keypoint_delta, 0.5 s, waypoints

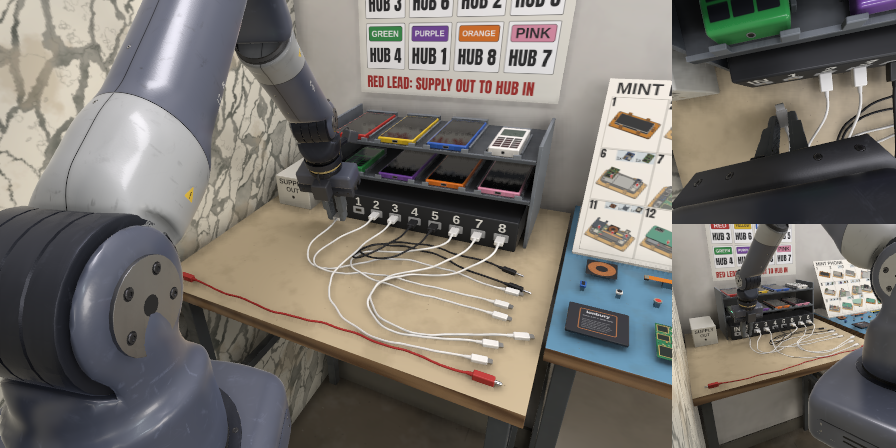R -26 428 809, 12 95 28, 93 0 -37, 15. Base. Camera 471, -3 49 87, 100 7 0

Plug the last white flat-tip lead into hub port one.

R522505509523501491493501498
